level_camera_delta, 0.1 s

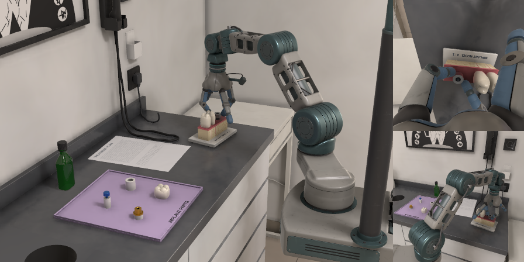R 68 749 1932, 0 100 0, -95 0 -32, 26, tips 0 -22 158, 123 0 139, 0 23 158, -123 0 139. Camera 837, 0 39 92, 100 1 0

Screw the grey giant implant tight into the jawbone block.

R500500500500500500489t500506500i500500500m500494500r500500499
